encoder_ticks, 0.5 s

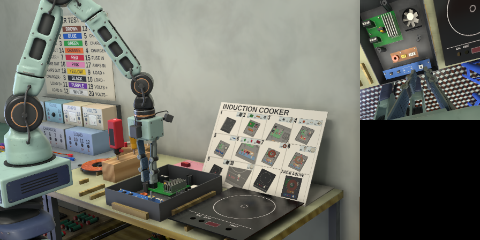R joints 29 17 -13 132 7 31 -47, 290 -228 124, -1 0 -100, -1 -100 0, 24. Torso joints 378. Base. Camera -723 -1329 613, 71 67 -21, 67 -74 -7
2375,2246,1897,3551,2131,2406,1508,24,378,0,0,2048

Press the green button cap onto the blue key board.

2375,2245,1896,3554,2130,2404,1509,24,378,0,60,2048
